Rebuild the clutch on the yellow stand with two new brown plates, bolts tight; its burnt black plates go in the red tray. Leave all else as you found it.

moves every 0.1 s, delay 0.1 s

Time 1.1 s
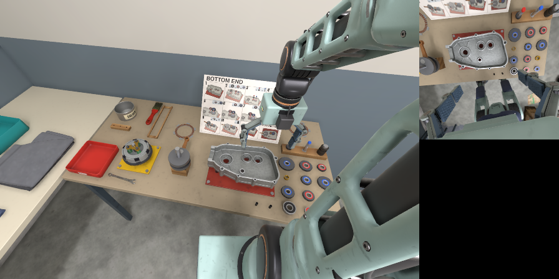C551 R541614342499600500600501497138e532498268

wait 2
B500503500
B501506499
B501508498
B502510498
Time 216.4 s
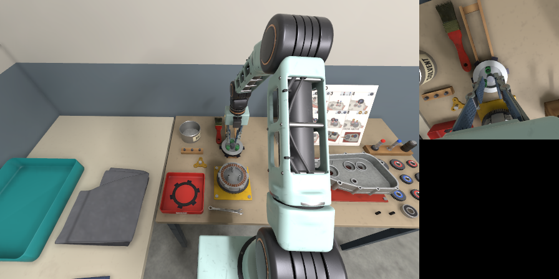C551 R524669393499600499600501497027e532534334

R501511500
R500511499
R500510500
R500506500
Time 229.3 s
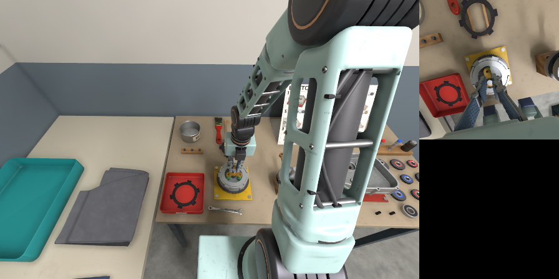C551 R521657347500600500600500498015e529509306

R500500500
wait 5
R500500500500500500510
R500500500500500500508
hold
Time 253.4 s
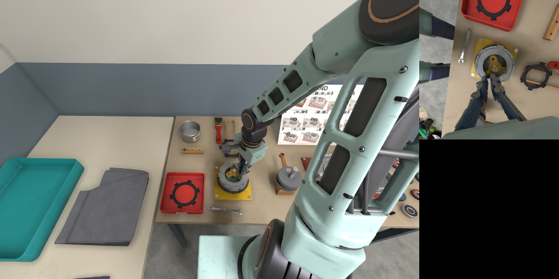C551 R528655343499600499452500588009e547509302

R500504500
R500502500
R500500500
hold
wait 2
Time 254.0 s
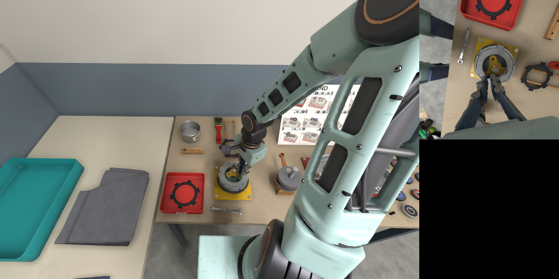C551 R528656343499600499452500588009e547509304

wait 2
R500500500500506500500
R500500499500514500500
R500500498500530499500
R500500497500545499500
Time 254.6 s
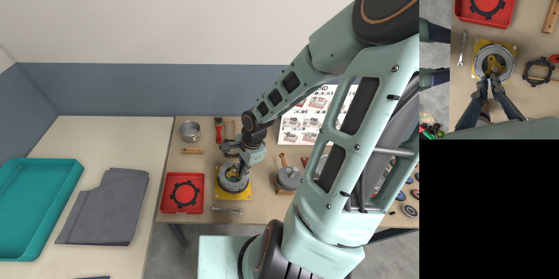C551 R528656343499600499466500594009e546509303

R499500496500553500500
R499500496500555500500
R498500497500555500500
R497500497499554500500
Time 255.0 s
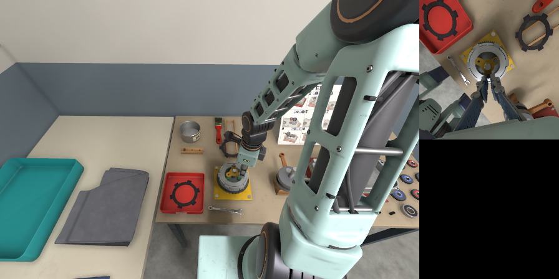C551 R528656341500600500544500590009e539508302

R497499498499555500500
R496498498500554500500
R496498499500551500500
R496497500500544500500
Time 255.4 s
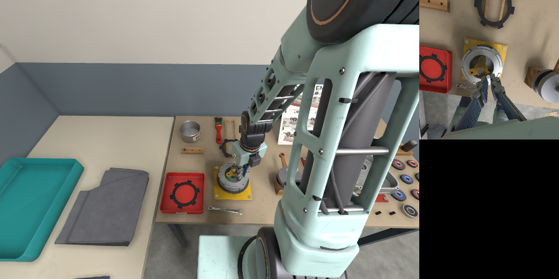C551 R527656340500600499598500521009e531507302

R498497500500526500500
R499497500501509501500
hold
hold
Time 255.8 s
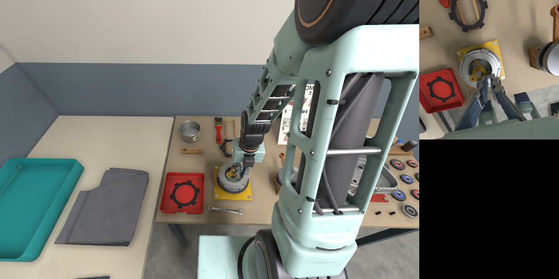C551 R527656340499600499600501497009e529507301

R500500500500500500500
hold
hold
hold
R500500500500500500511
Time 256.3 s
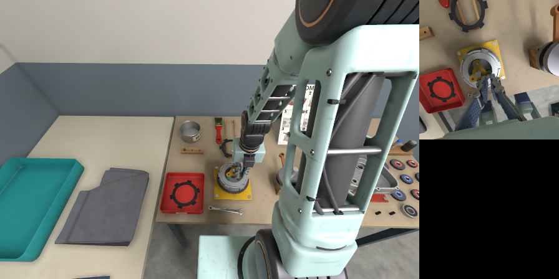C551 R527656340499600499600501497009e529507302

hold
hold
hold
R500499499
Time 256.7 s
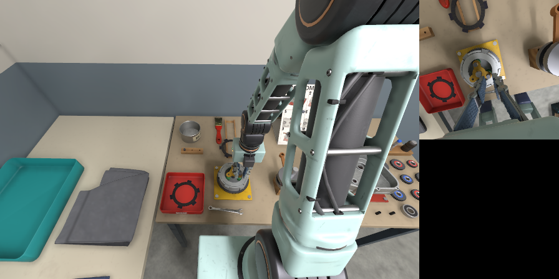C551 R527656340499600499600501497020e529507302

R499491500500499500500
R497480502
R487477510500497500500
R473482520500494500500
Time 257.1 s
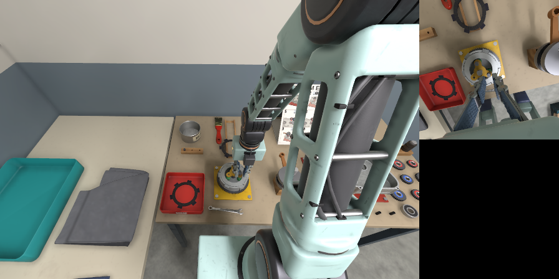C551 R526652340499600499600501498020e529505297

R463493528500493500500
R460503531500492500500
R460510530500492500500
R460514530500492500500
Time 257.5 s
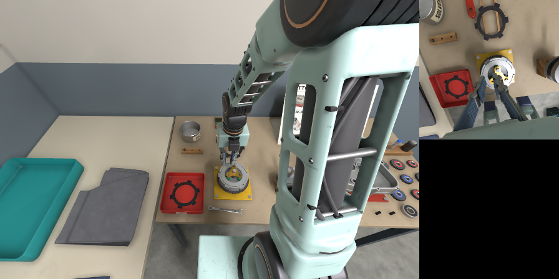C551 R510648353499600499600501510020e522508304

R460516530500492500500
R460516530501491500500
R460516530501492501500
R460517530501492501500
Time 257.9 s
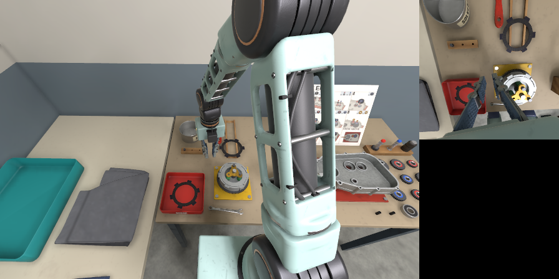C551 R494654364500600499598500520020e515516314

R461519530501492501500
R462520528501492500500
R464522527501492500500
R466524526501493501500
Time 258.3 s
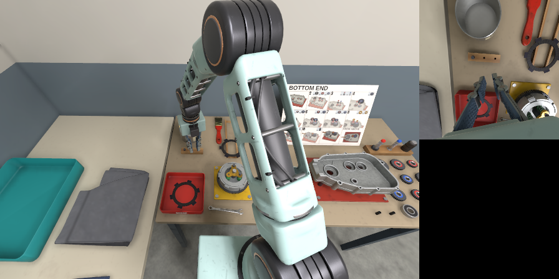C551 R475664378500600498594500534020e504532328

R476524519501495501500
R485521511501497501500
R493513505
hold
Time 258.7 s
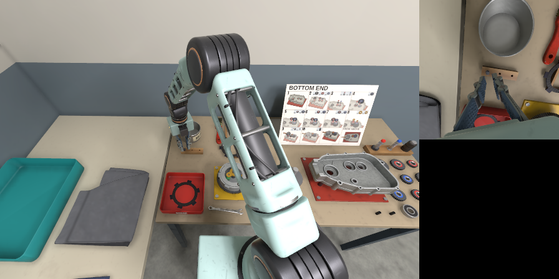C551 R466673385500600498592501539020e500541332

hold
hold
hold
hold
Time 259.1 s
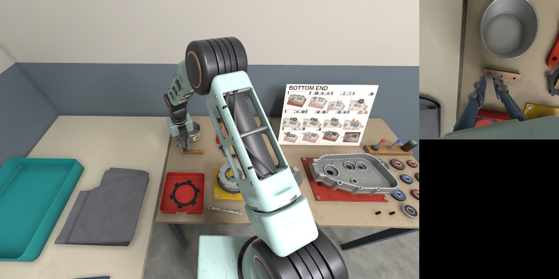C551 R466674386499600499592501540020e499542333

hold
R501504500
R501508499500502500500
R501509499
R500508499
hold
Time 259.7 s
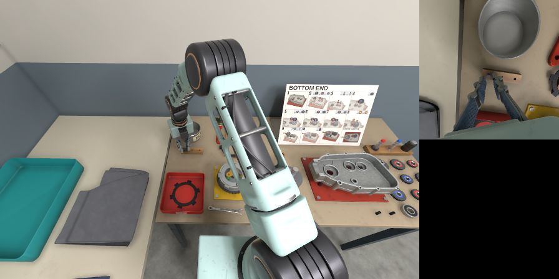C551 R466676385499600499593501538020e499543333

hold
hold
hold
R500500500500500500487
hold
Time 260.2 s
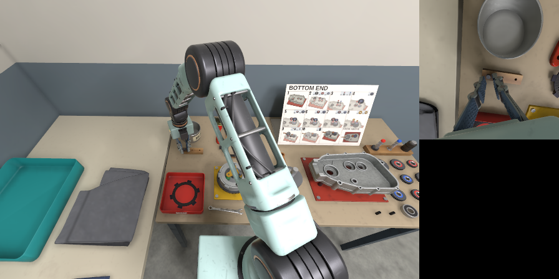C551 R466677385499600499593501538020e499544334

hold
hold
hold
hold
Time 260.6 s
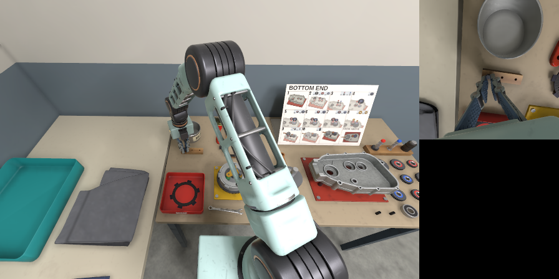C551 R466677385499600499593501538009e499544334

R500500500500500500496
hold
hold
hold
hold
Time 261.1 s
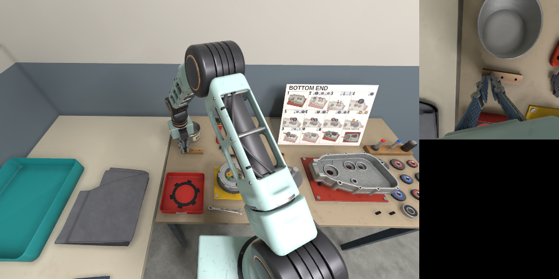C551 R466677385499600499593501538009e499544334

R500492500
R502482498
R510473491500502500500
R520469482500505500500
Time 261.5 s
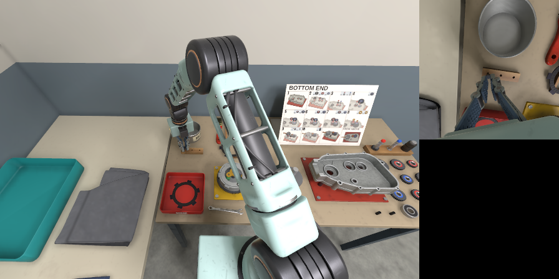C551 R467672385499600500593501538009e499541332

R529470474500507500500
R535475469499508500500
R537479466498509499500
R539480465499510499500
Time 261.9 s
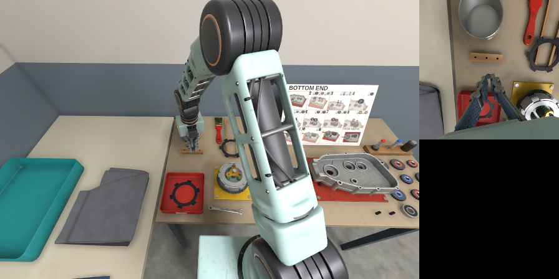C551 R482659371499600500597501526009e509522320

R539482465499510500500
R539484465499509500500
R539485464499509499500
R539486464499509499500
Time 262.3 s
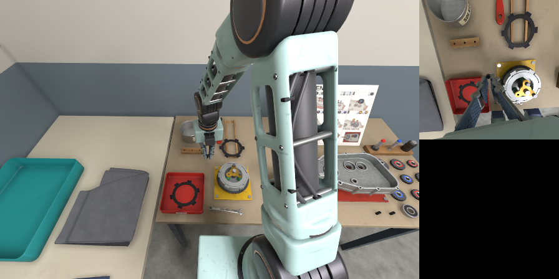C551 R497652357499600500599501513009e516513310

R539490464499510499500
R538495466499509500500
R527505475499506500500
R515513486499504499500
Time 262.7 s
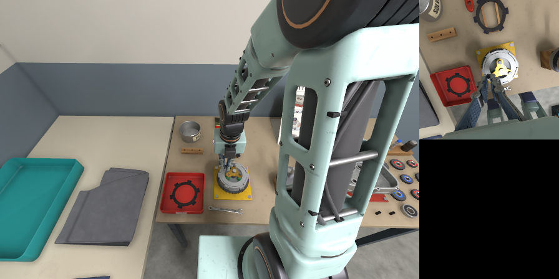C551 R513649343499600500600501500009e523505297

R506511495
R501504499
hold
hold
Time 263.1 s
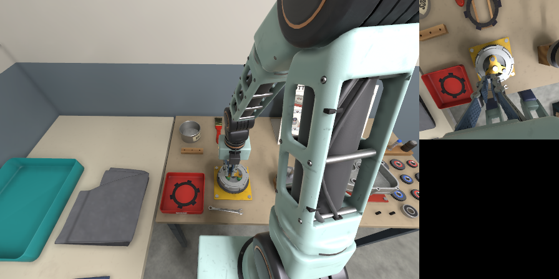C551 R515652340500600500600500497009e524506298

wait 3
R500502500
R500504500
R501505500
R501505499
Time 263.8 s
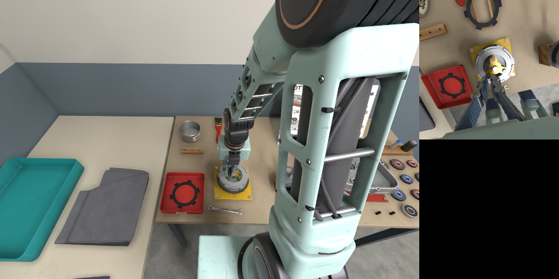C551 R515653340500600500600500497009e524506299

R500506499
R500506500
R500505500
R500503500
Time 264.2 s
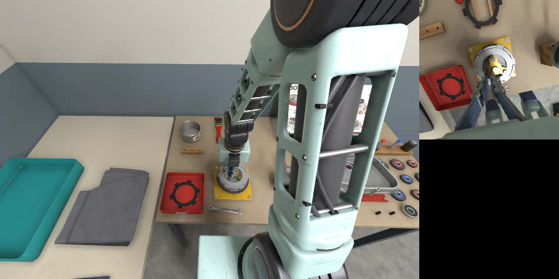C551 R515656340500600499600500497009e523507302

R500500500
hold
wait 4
R500500500500506500500
R499500500500514500500
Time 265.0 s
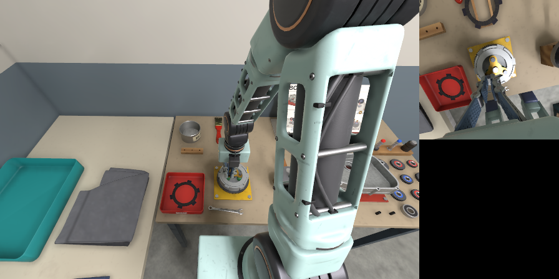C551 R515656340500600500600500497009e523507302

R498500501500530500500
R497500501500545500500
R497500502500552500500
R497500502500554500500
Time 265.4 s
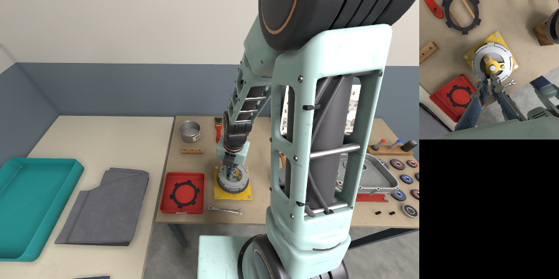C551 R514656340500600499585500447009e518508301

R498500503500555500500
R498500503500556500500
R499499504500556500500
R500498504500554500500
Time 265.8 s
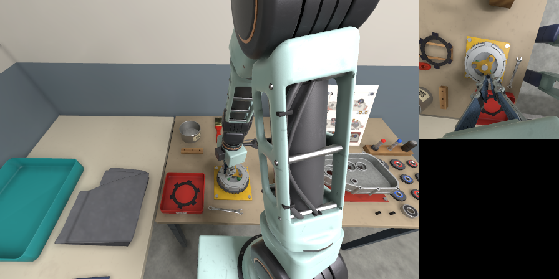C551 R514656342500600499518499402009e511509301

R501498503500550500500
R501497502500543499500
R501497501500526499500
R500497500
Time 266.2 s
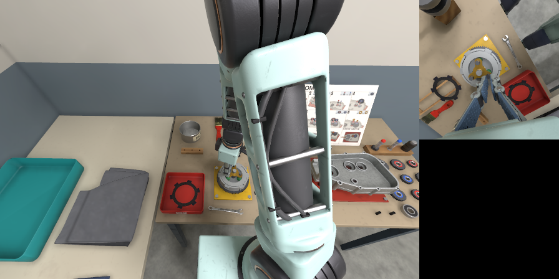C551 R514656343499600499455499411009e507510300

R500497500
hold
R500497500500497500510
R500498499500482500507
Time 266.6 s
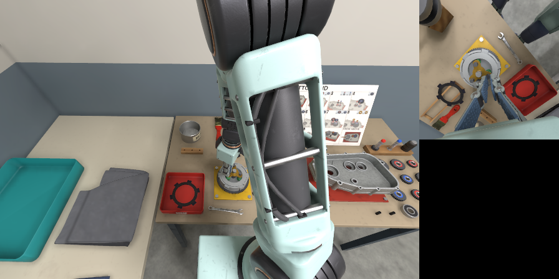C551 R514656343499600499448499415009e506510300

R500500497500464500500
R500503496500451500500
R500502496500445500500
R500500496500443500500
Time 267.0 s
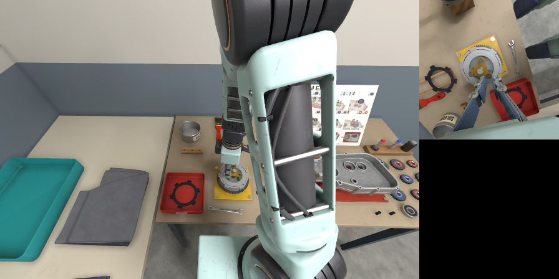C551 R514656342500600499493499400016e510509301

R501500496500441500500
R502500498500442501500
R503500498500443501500
R504500498500442500500
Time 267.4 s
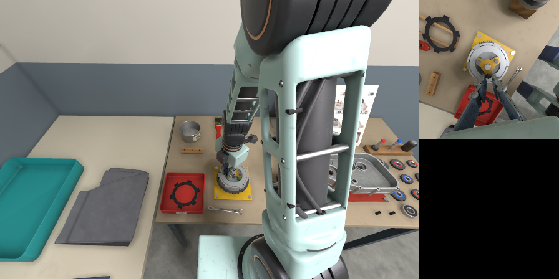C551 R514656341499600499572500431016e517508301

R503500498500446500500
R502500499500466500500
R501500500500489500500
hold
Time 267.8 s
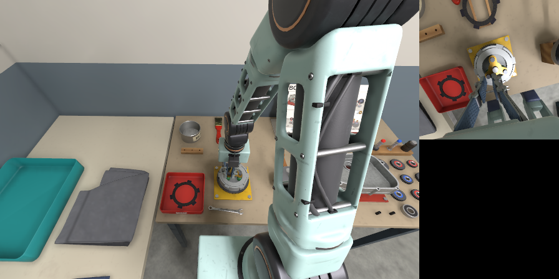C551 R515656340499600499600501496016e523507302

hold
R500500500500506500492
R499500500500515500500
R498500501500530500500
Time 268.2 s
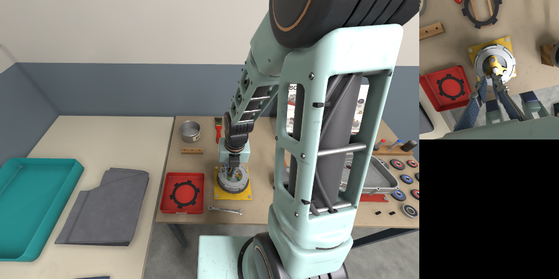C551 R515656340499600499600501495014e523507302

R497500501500545500497
R497500502500553500500
R497500502500555500500
R498500503500554500500
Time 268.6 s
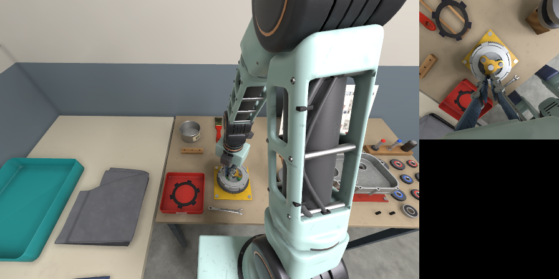C551 R514656341499600499579500438009e518508302

R498500503500555500500
R499500503500556500500
R500500503500555500500
R501499503500550500500
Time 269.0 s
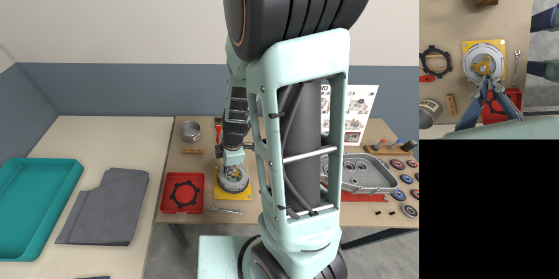C551 R514656342499600499507499400009e511509301

R501499503500544500500
R501499501500526500500
R500499500
R500499500500501499500
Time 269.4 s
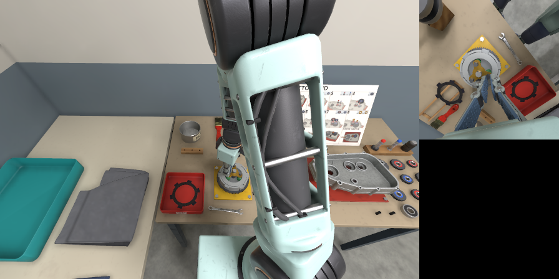C551 R514656343499600499449499414009e506510300

hold
hold
hold
hold
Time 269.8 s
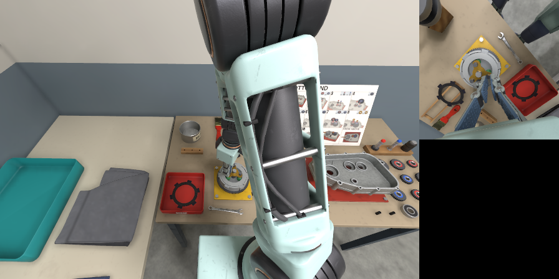C551 R514656343500600499448499415009e505510300

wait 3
R500498499500481500507
R499498497500462500500
R500498497500450501500
R500500496500445501500
